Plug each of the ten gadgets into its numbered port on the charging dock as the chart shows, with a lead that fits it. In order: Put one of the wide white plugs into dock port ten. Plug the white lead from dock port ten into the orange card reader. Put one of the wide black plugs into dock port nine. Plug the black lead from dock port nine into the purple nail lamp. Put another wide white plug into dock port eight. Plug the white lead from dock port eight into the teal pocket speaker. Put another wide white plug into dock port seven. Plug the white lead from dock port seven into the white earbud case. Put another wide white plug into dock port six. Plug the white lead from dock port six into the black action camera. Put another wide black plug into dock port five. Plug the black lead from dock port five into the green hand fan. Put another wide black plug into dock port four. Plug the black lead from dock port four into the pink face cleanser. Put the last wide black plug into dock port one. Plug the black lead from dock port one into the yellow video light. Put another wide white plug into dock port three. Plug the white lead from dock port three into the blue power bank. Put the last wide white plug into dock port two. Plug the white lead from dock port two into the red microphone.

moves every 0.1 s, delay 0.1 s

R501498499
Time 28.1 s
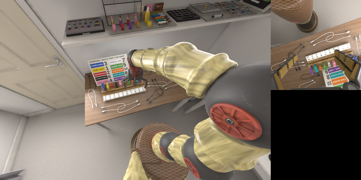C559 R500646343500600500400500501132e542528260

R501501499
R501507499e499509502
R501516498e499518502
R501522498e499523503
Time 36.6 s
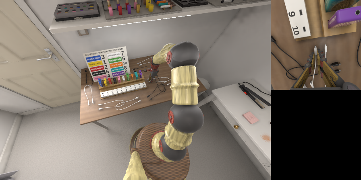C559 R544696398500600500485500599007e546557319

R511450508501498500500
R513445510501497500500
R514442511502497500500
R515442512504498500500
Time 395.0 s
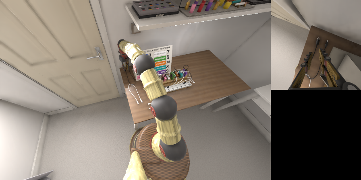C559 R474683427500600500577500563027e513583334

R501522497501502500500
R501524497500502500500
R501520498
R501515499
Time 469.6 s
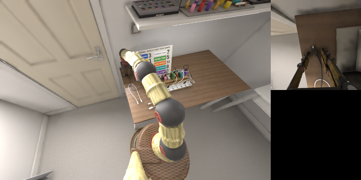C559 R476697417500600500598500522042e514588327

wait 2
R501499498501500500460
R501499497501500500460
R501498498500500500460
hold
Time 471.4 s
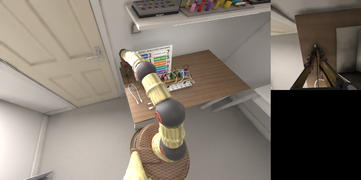C559 R476697417500600500598500522009e514587327

R499478484500506500500
R500473475500511500500
R501472465500515500500
R505474457500518500500
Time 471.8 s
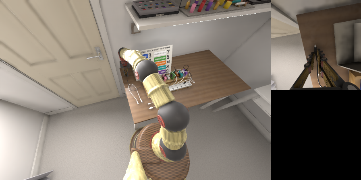C560 R476689411500600500599500513009e515580321

R509476453499520500500
R515478452499520500500
R520479452499519500500
R525480453498519500500
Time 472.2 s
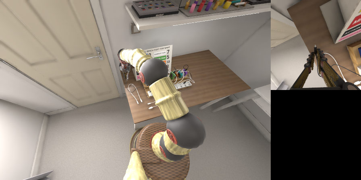C559 R479680393500600501599501485009e520565306

R528481455497520500500
R531482458496520501500
R532483460494519502500
R533485463492519503500
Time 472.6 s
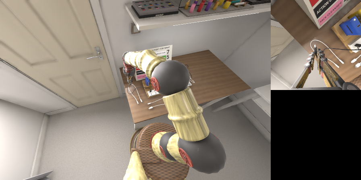C559 R490672375498600500591501458009e529554290

R532486468490519505500
R530488472488519507500
R529490476487518509500
R527492480488518511500
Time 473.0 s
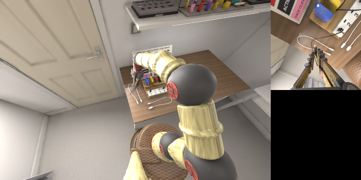C559 R502667361489599489575501434009e538548281

R525493483488517513500
R524495485489517514500
R522498489490517514500
R521502492491517514500
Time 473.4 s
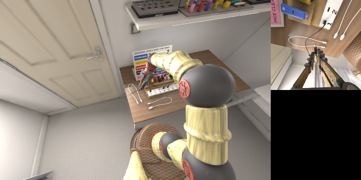C559 R513665354467592478556501417009e545547279

R520508493492516514500
R520518495494515513500
R518527497496512510500
R514533498498508505500
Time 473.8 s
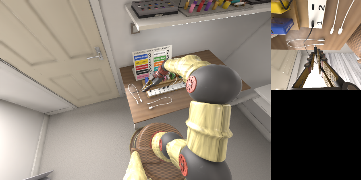C559 R521669352444580479535500406009e552550283

R511533500500504502500
R507529500
R505523500
R503515499
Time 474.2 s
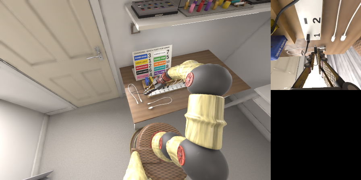C559 R526683351438576482528500404009e556557290

R502509499
hold
hold
hold
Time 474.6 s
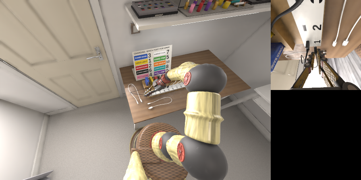C559 R526688352438576482528500404009e556559293

hold
R503499500500500500509
R505498500
R506497500501500498500
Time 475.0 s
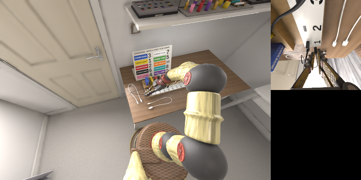C559 R527688352438577482528500404009e557559293

R506497500502500494500
R503497500503500489500
R501497499504500484500
R500496500506500481500
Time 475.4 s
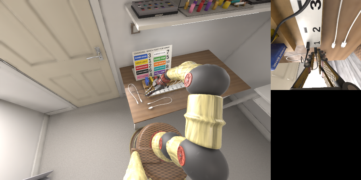C559 R528688352447583485527500404011e555557290

R500495499506500480500
R501496499506500480500
R501497499505500481500
R500497500505499481500
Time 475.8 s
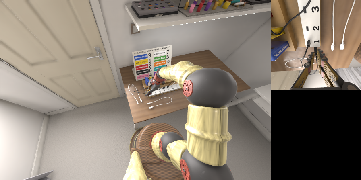C559 R528687352473596493527500404011e549551280

R500496500506499481500
R500497499506500481500
R500497499506500481500
R501497499506500481500
